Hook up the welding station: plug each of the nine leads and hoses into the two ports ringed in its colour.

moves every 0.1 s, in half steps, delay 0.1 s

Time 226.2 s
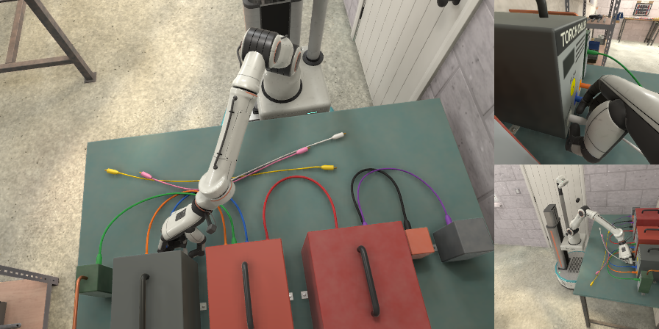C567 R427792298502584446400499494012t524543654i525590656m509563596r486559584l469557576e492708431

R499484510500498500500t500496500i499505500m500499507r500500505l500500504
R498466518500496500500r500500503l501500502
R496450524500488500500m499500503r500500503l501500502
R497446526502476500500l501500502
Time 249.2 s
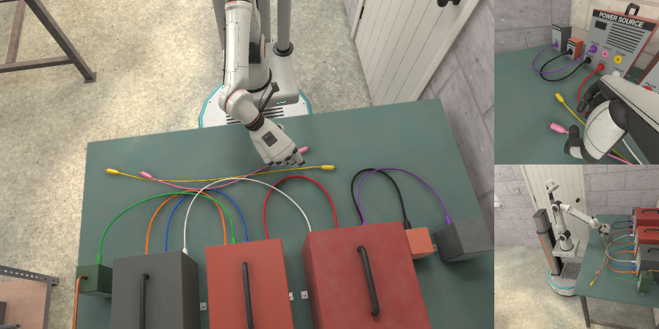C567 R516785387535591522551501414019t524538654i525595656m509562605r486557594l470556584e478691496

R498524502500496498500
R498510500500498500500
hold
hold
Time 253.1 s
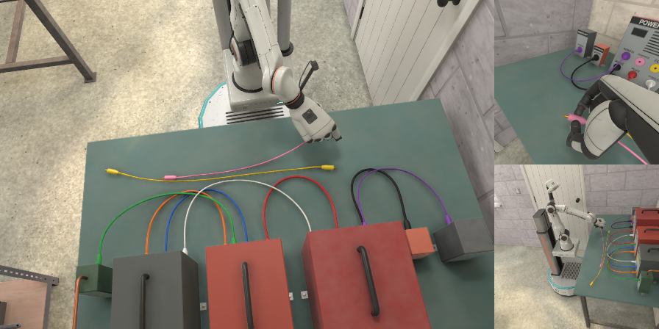C567 R551785408536591521552499415001t525550654i526581656m509564589r486561580l469559572e472692510

R552462495502526496500
R526470479502534496500
R509474469500536496500
R501480466500536496500
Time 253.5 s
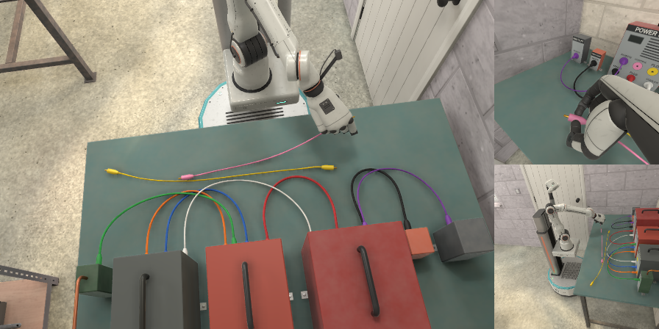C567 R563776407542590514533499406001t524550654i526581656m509564589r486561580l469559572e467693511

R498482464500536496500
R496482464500534498500
R496482462500534498500
R496484462500536498500
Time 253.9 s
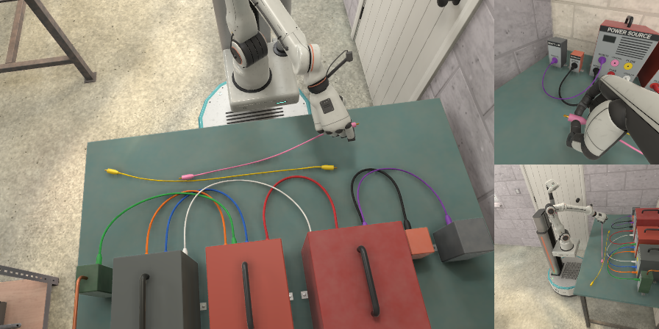C567 R563773400547588504511499401001t524550654i526581656m509564589r486561580l469559572e466693510

R496484462498538498500
R496484462498538500500
R496484462498536500500
R496484462498536498500
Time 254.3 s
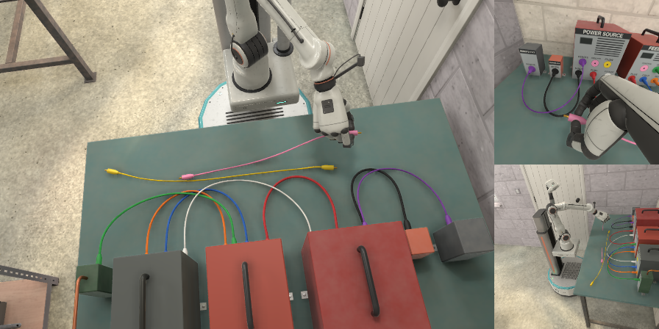C567 R563769391548587491483499401001t524550654i526581656m509564589r486561580l469559572e468692506

R496482462498536498500
R496484460500538498500
R494486460498538500500
R494486458498538500500
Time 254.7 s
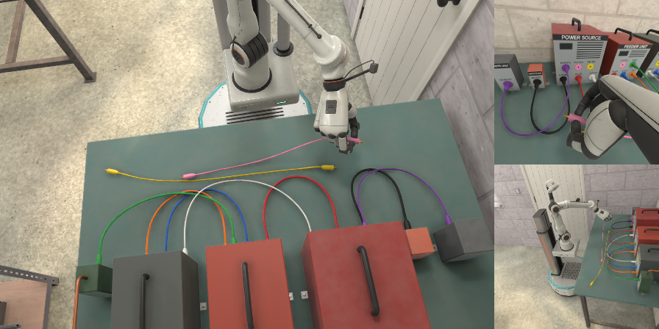C567 R563765382546586478458499409001t524550654i526581656m509564589r486561580l469559572e472691499

R492490457498536498500
R489496453498536498500
R489498447500536500500
R486500445500536500500
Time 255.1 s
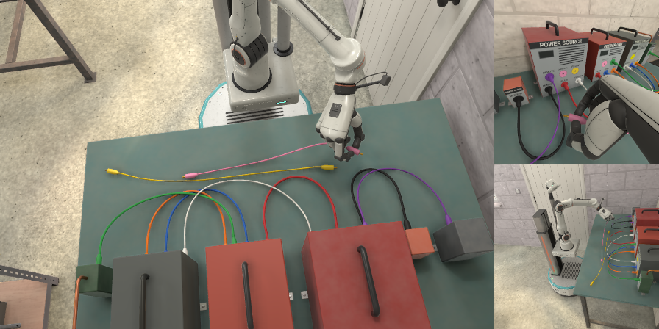C567 R561763370538585464432499427001t524550654i526581656m509564589r486561580l469559572e484691489

R482506441498536500500
R482508438498538500500
R479512432498536500500
R477516428498536500500
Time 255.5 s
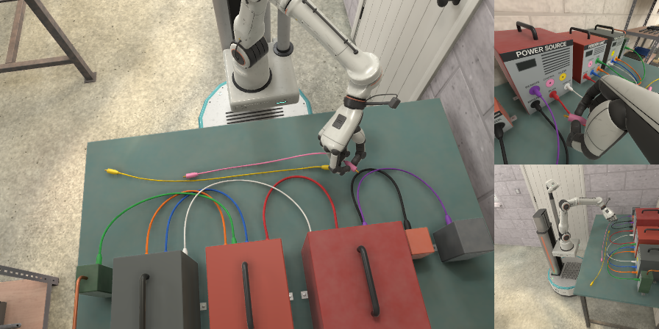C567 R557763358529585456416500445001t524550654i526581656m509564589r486561580l469559572e492693480

R475520428498536500500
R479520428498536500500
R479522426498534500500
R481524428498534498500
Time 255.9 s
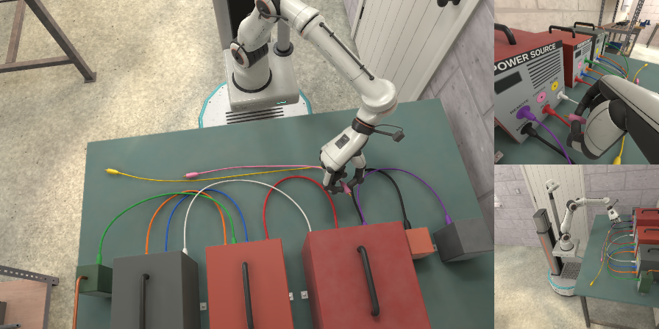C567 R552768341516585449405500470001t524550654i526581656m509564589r486561580l469559572e504700464

R486526437496530498500
R493526448498524500500
R496522460498516500500
R499518474498512500500
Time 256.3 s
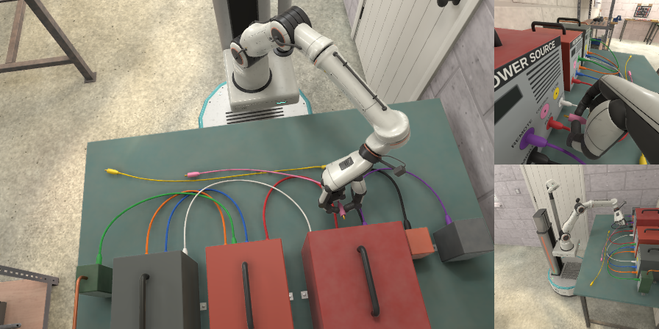C567 R549774326504585447400500494001t524550654i526581656m509564589r486561580l469559572e516714446

R501508488
hold
Rt502508497i502492496m500500499r500501499
R498498502t502504498i501496498
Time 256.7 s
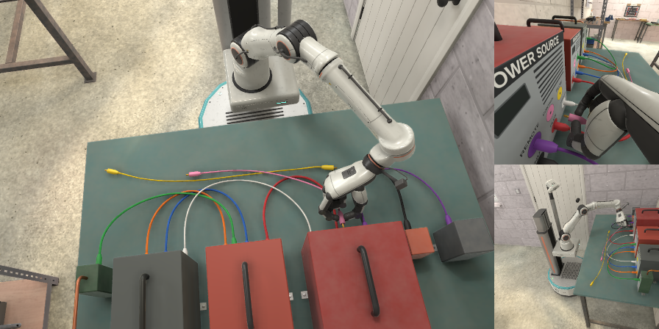C567 R549776323501584446400500498001t524550654i526581656m509564589r486561580l469559572e517717444

R500498500
R501498486
R503498470
R503498466
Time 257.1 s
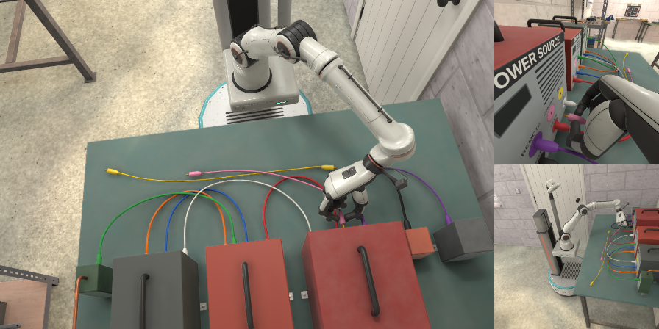C567 R549776322501584446400500497002t525549654i526581656m509564588r486561579l469559572e518718443

R501498474500498498500t501506498i501494497m500500501
R498496484498498498500t500507498i501493497
R499496490t500505499i501495498
R499498494
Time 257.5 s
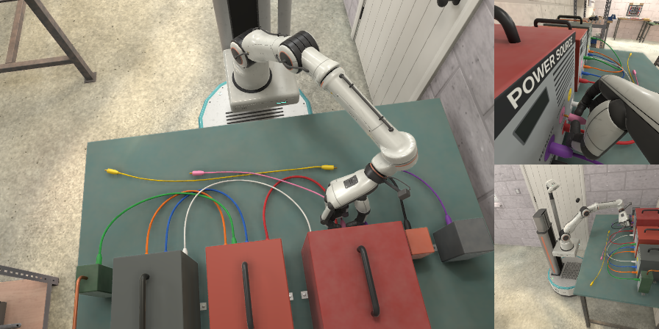C567 R550776316502584446400501497002t525549654i526581656m509564589r486561579l469559572e519723439

R500498496t501505498
R500498496t501506498i501493497
R500498496t501507497i501492496
R500496496t502508496i501491495
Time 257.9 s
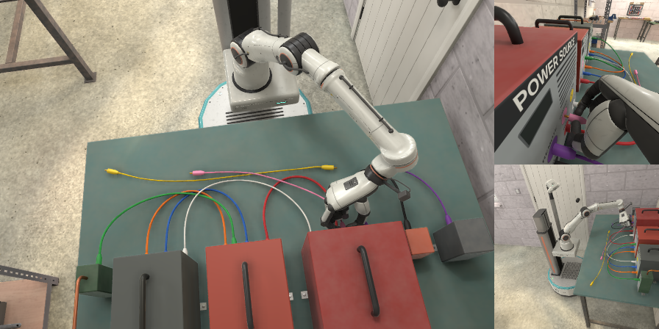C567 R550776315503584446400501497002t524550654i526582657m509564589r486561579l469559572e520724438

R500494496t502509496i502489495
R500490496t502510496i502488495
R502488496i502488494
Rt503511496
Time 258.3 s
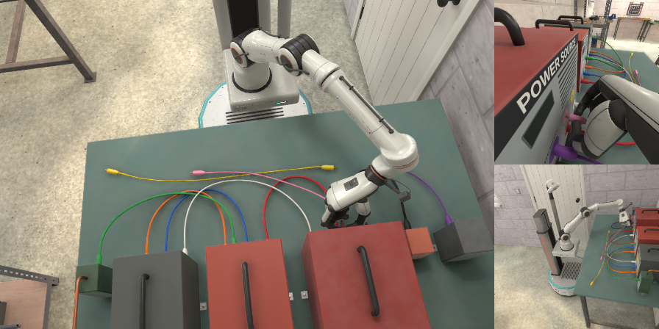C567 R550776314502584446400501497001t523550654i526581657m509564589r486561579l469559572e520725437

hold
hold
hold
R499494494t503512494i503486493
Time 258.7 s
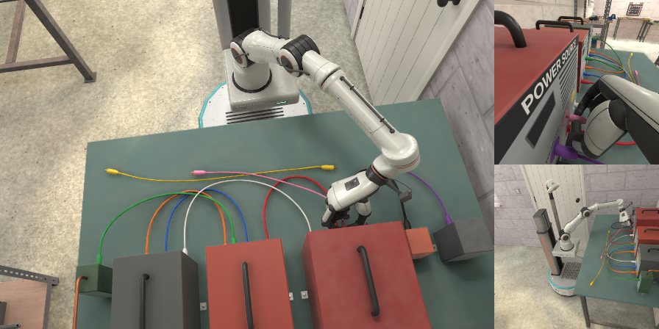C567 R550775314502584446400501497001t524551654i526582657m509564589r486561579l469559572e520725437

R501494490t503515493i503484491
R501496488
R501494486t503515493i503483491
R502496484
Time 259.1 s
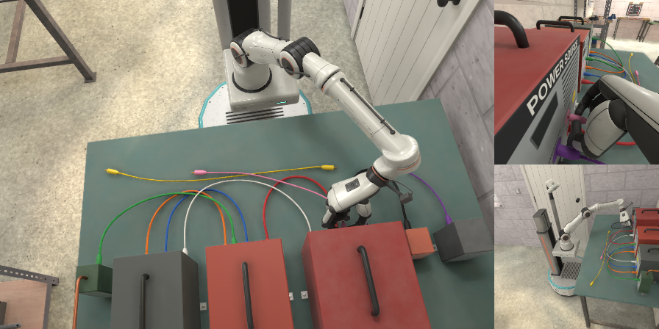C567 R550775313502584446400501497000t523551654i526581656m509564589r486561579l469559572e521727436

R502496484
hold
hold
R500496496
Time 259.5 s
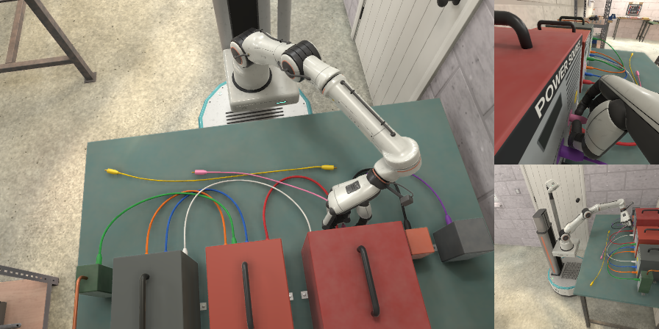C567 R550775312502584446400501498000t523551654i526582656m509564589r486561579l469559572e521729435

R498496500
R496496504
R495496509
R497496508
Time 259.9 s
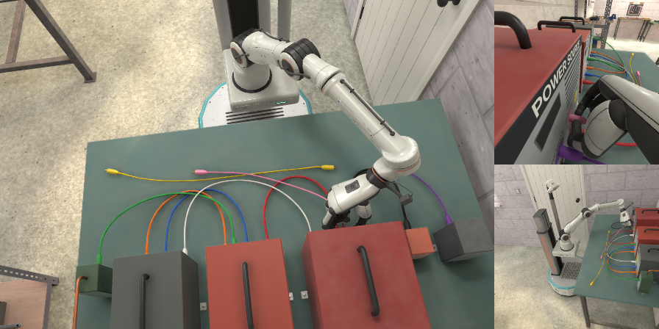C567 R550775312502584446400501497000t524551654i526581656m509564589r486561579l469559572e521726436

hold
hold
Rt501508496i502492496
R499494506t499500500i500499500
Rt500499500i500501500
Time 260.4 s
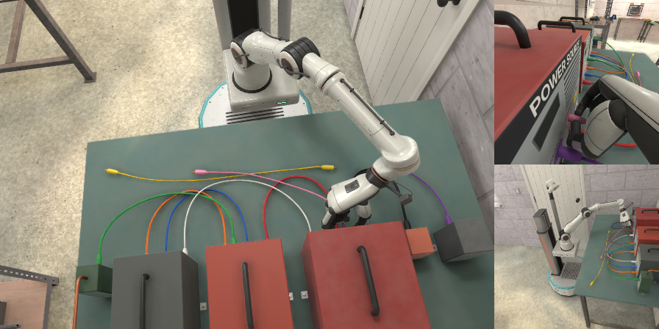C567 R550775312502584446400501497002t524549655i526581657m509564589r486561579l469559572e521726436

R498494504t500499500i500501500
Rt500499499i500502499
Rt500498499i500502499
Rt500492501i499508499m500499506r500498505l501498504
Rt500491501i499506500m500499508l500498504
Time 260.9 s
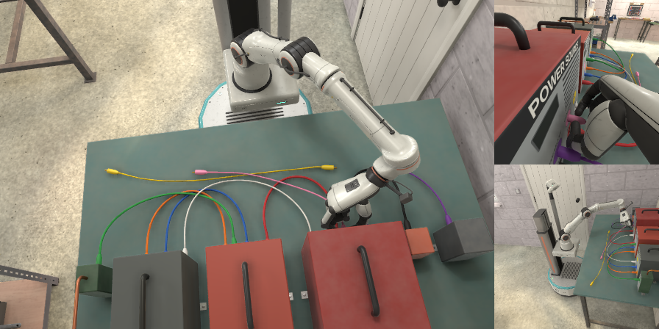C567 R550775313502584446400501497005t524548654i526584656m509564589r486561579l469559572e520726436

R498498502t500492501i499504500m500500508r500497509l501497508
R498498504t500493500m500500508r500499506l500499505
Rm500500503r500500505l501500504
R500500502m500500503r500500503l501500502
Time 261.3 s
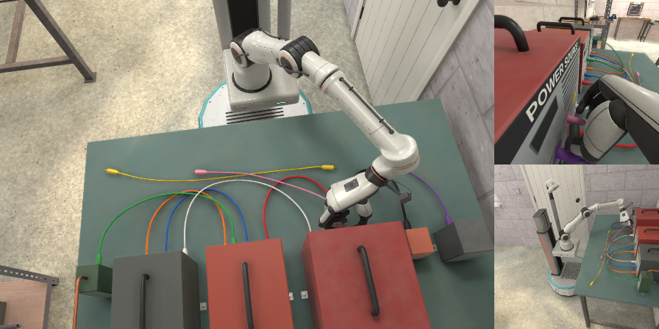C567 R550774313503584446400501497013t525542654i525590656m509563599r486558588l469556580e520726437

Rt499496501m500500503r500500503l501500502
Rt498497501m500499504l500500502
R499492508500502502500m500500503r500499502l500500502
R496476519500504502500
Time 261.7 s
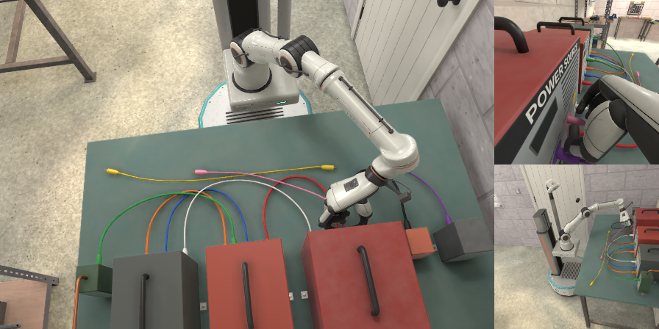C567 R550774313503584446400501497015t525540654i525590656m509562604r486558592l469556583e520725437

R477466532500512502500t499499501r500499501l501499501
R446472546502520500500t500504500
R423488552504528500500t501500500i499504500
R411502553504534502500t500499500
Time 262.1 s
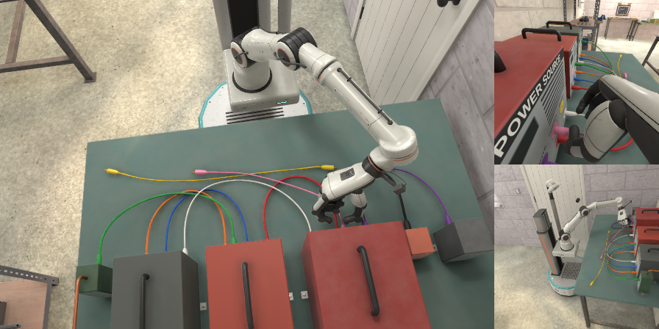C567 R542769321497584446400501507015t524540655i525591656m509562605r486557593l470555584e518721440

R407510554504536502500t500498500
R405512552504538500500i500501500
R403512554504540500500
R407514552506538499500
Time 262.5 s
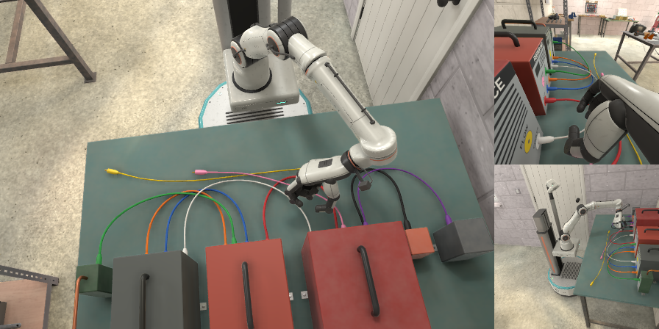C567 R522771332484585450406502533019t524538655i524595657m509562605r486557594l470555584e511713444

R407514552506538499500
R407512552506540501500
R407512552506540499500
R406512550504538500500
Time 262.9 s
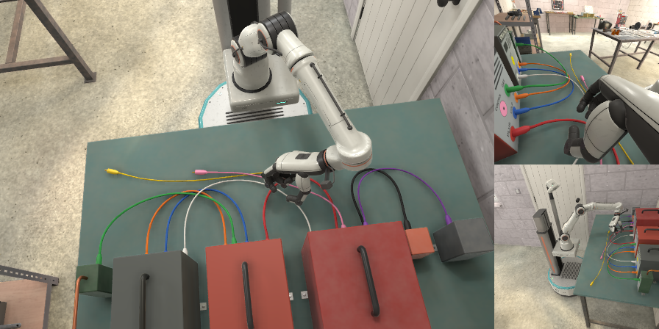C567 R502774343472587459418501558019t524538655i524595657m509562605r486557594l470555584e504709446

R405512552504538500500
R409514551504540500500
R409514551504540498500
R407514552504538498500
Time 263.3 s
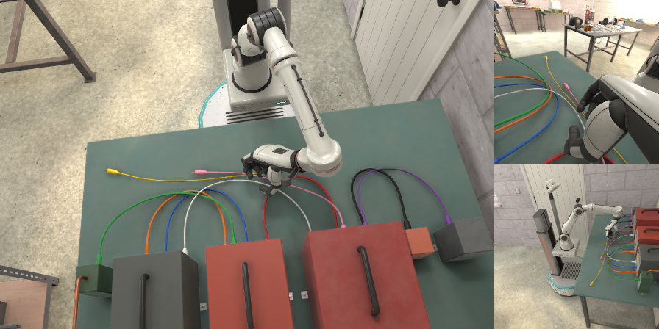C567 R482777354464588469438502578019t524538655i524595657m509562605r486557594l470555584e496706447

R405512552504538498500
R405512552504540498500
R406512550504538498500
R407514552504536498500
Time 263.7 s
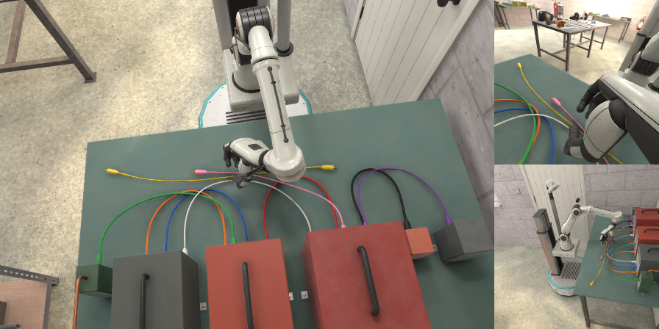C567 R462780366459589481462502592019t524538655i524595657m509562605r486557594l470555584e488704448

R416518547502530498500
R433526537502524500500
R456530526502518500500
R481530514500510500500
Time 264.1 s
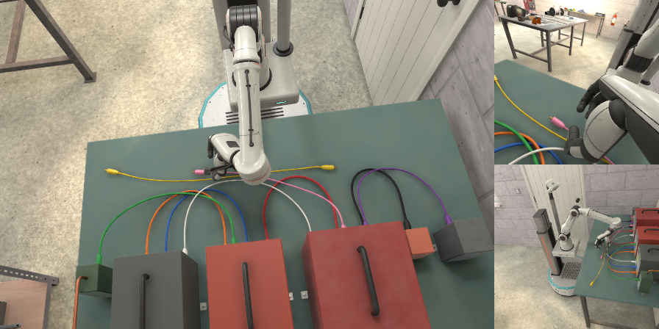C567 R445785375458590491481501598019t524538655i524595657m509562605r486557594l470555584e480703449

R495524507500506500500
hold
hold
hold
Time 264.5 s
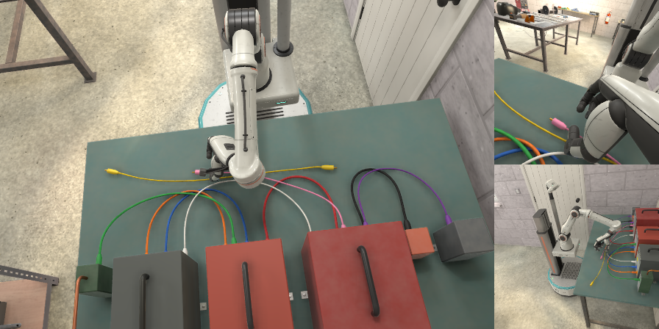C567 R444789376457590493485501599019t524538655i524595657m509562605r486557594l470555584e479704447

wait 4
R500500502
hold
hold
hold
R482512498500506500500
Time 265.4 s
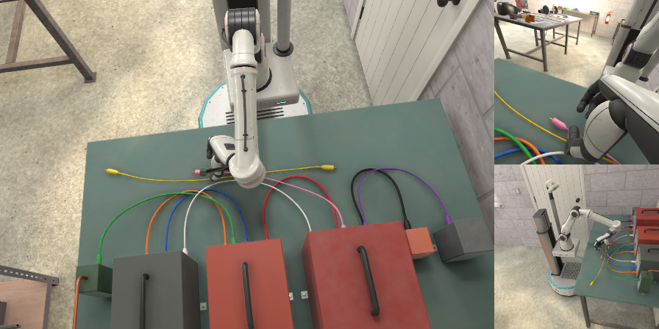C567 R444789376457590493485501599019t524538655i524595657m509562605r486557594l470555584e479704447

R461526494500512500500t500504500i500497500
R451542491500516500500t500509500i501492500
R453550493500516500500t500502499i500499499
R468548497500510500500t501504498i501496498m500500498r500500498l500500498
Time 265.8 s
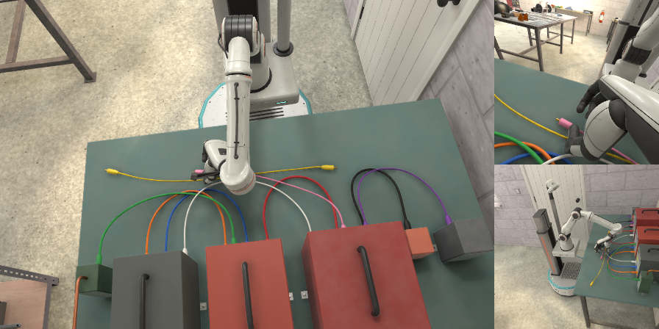C567 R437795375457590496493501600013t524542655i524591657m509562605r486557594l470555584e476707442

R488536499498504498500t501500500i500495500m500499500r499500500l500500501
R498518502t500501501i500496501r500500501l500500501
Rt500502501i500496501
R500500502500498500500t499503501
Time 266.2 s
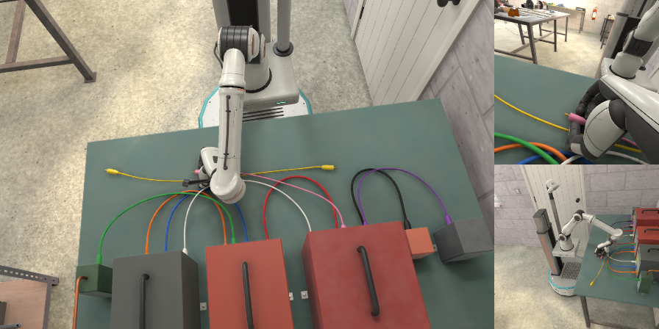C567 R433803374457590498498501600008t525545654i525587656m509561605r486557593l470555584e474710438

Rt500504500i501495500
Rt500504500i501495500
Rt499504500i500495500
Rt499501499i500498499
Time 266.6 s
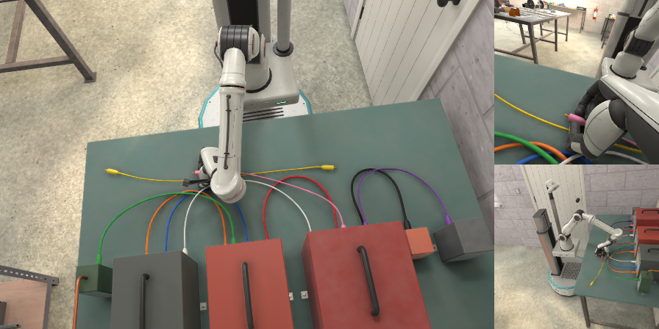C567 R433803374457590498498501600003t525547655i526582657m509561605r486557594l470555585e474710438

Rt500506497i501494497m500501498r500500497l500500498
Rt500511495i502490494m500499495r500500496l501500496
Rt501513495i502488494m500500495r500500496l501501496
Rm500500495r500500496l501501496
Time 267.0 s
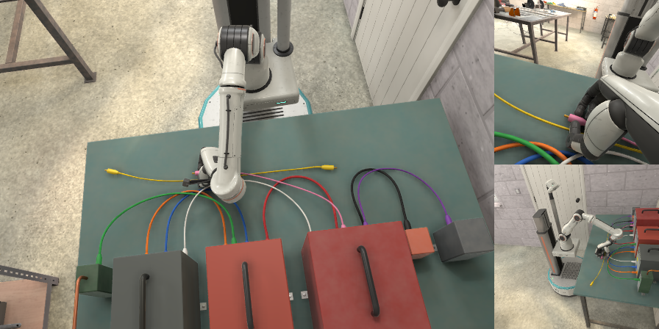C567 R433803374457590498498501600001t525548654i526580656m509561602r486557591l470555582e474710438

Rm500500495r500500496l501501496
Rm500500496r500500496
Rm500500496r499501496l500501497
R500496504m500500496r499501496l500501497
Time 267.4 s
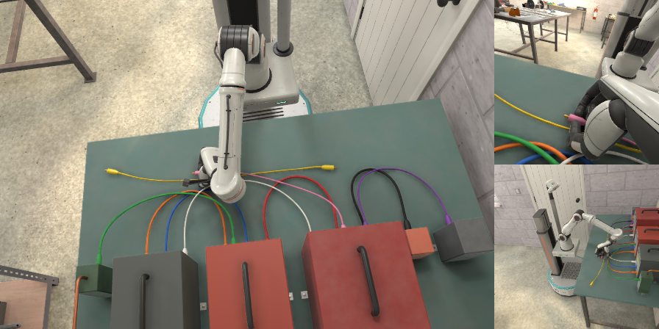C567 R433803374457590498498501600000t525549654i526580656m509561596r487557586l470557577e474710438

R500478504500496500500i502489494m500500496r500501496l500501497
R502456500500492500500
R507432493500484502500t501512495m500502498r500502498l500501498
R515420486500474504500
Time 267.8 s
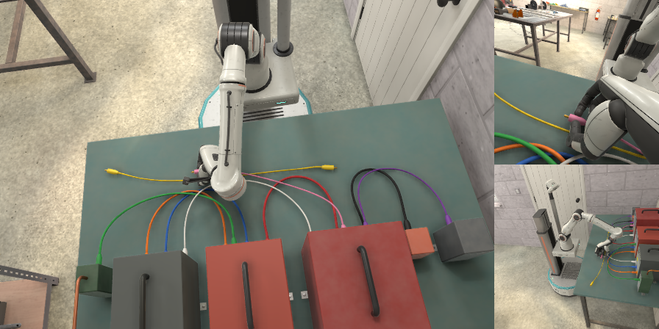C567 R433798374458590497495501600000t525549654i526580656m510561591r486558582l470558574e474708440

R522418482500468504500
R526428477500466504500m500501499r499502499l500501499
R529444471498464504500
R533458469498464504500
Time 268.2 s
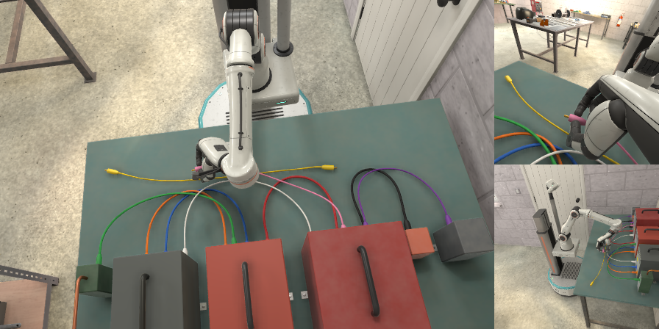C567 R438780368458589485469501595001t525549654i526580656m509564589r486560580l469559572e480703449

R535470466498464504500
R537478464498464502500
R539486464498464502500
R541492464498464502500
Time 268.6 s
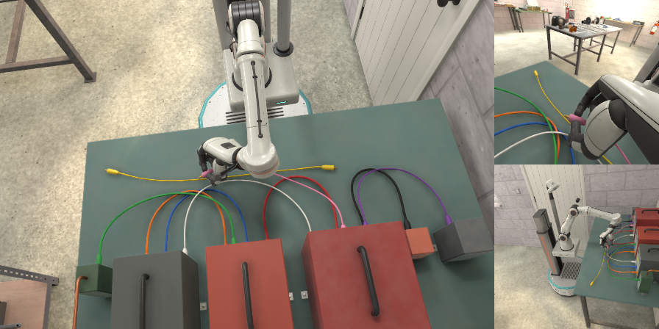C567 R447774360461588474445500583002t525549654i526580656m509564589r486561580l469560572e483701453

R542494462496464502500
R540496460496464502500
R540500460496462500500
R542500460496462500500
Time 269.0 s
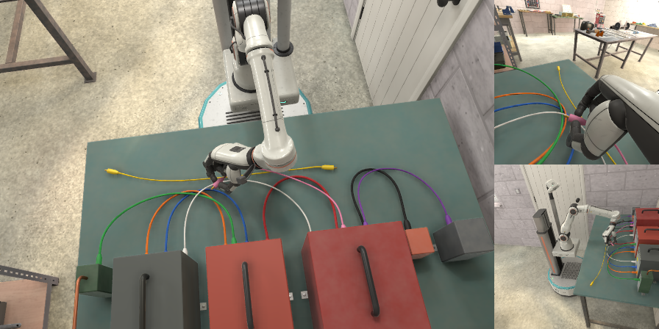C567 R455773351467587464426500568002t525549654i526580656m509564589r486561580l469560572e485700455

R542498460496464500500
R540500460498464500500
R540500460496462500500
R542498460496462498500
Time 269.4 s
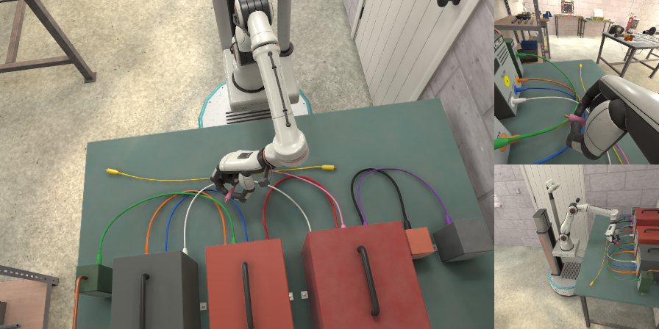C567 R465774341477587456411499545002t525549654i526580656m509564589r486561580l469560572e487699457

R542496460496464498500
R542492458496464498500
R544490453496464498500
R539488452496466498500
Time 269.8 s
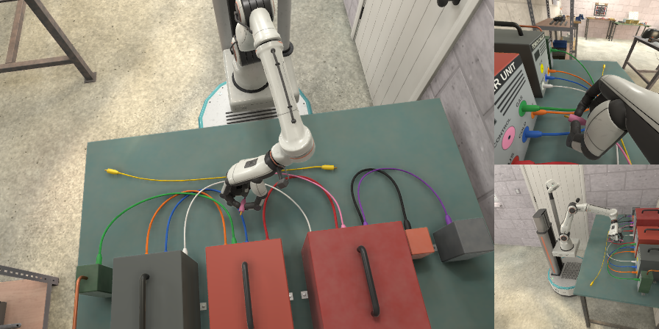C567 R475773331490586449402500519002t524549654i526580656m509564589r486561580l469560572e488698459

R531502449496472498500
R521516450496478498500
R510522461498486498500
R503516474
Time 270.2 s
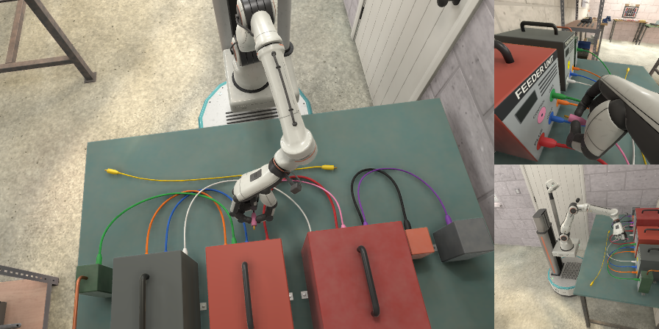C567 R483774320501585447400500498002t524549654i526580656m509564589r486561580l469560572e489700456

R499508486498498500500
hold
hold
hold
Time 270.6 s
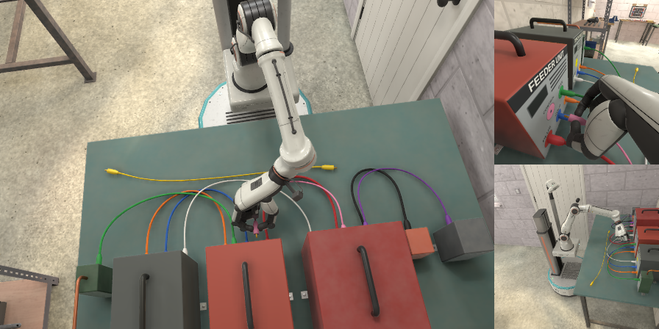C567 R484777316502585447400499495002t524549654i526580656m509564589r486561580l469560572e489701453

R498498484498500498500
R501496466
R500498464
R501496474
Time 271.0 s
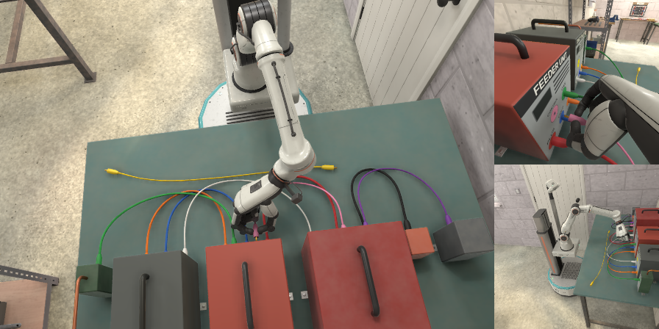C567 R484776312503584446400500495002t524549654i526580656m509564589r486561580l469560572e490703450

R501496486
R499496492
R500500496
R500498496498498500500
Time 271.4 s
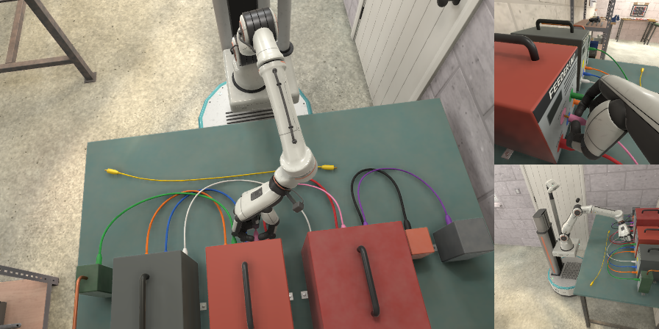C567 R484776308503584446400500495002t524549654i526580656m509564589r486561580l469560572e490705447

hold
R498496498
R500494496
R500492496
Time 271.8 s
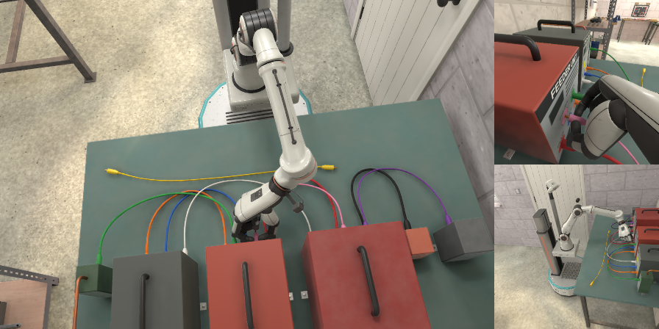C567 R484776307503584446400500494001t524549654i526580656m509564589r486561580l469560572e490705446

R500490498
R500490498
hold
R502494498
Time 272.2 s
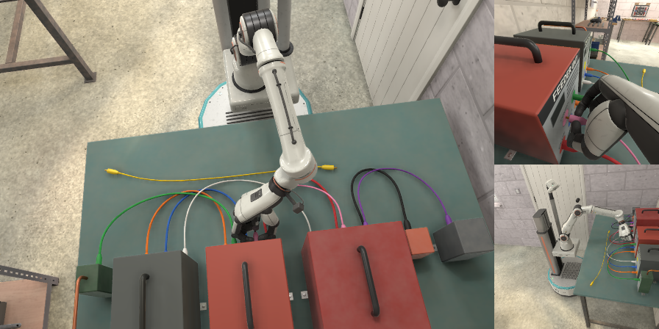C567 R484775307503584446400500494001t523549654i526580656m509564589r486561580l469560572e490705446

hold
hold
R501496494t504514494i503486493
R503496490t504516493i503484492
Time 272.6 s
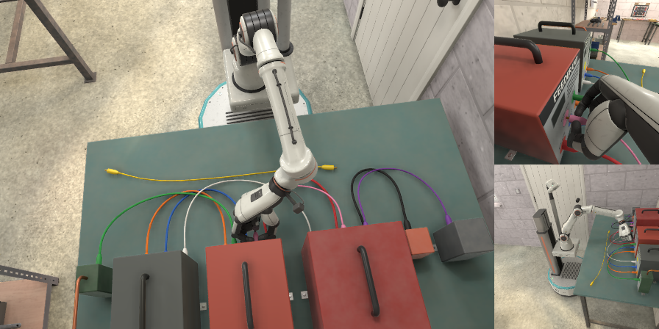C567 R484775306503584446400500494001t523549654i526580656m509564589r486561580l469560572e490705446

R503494486i503484491r500501499
R503494486t504517492i503483491
R504496483
R506496481
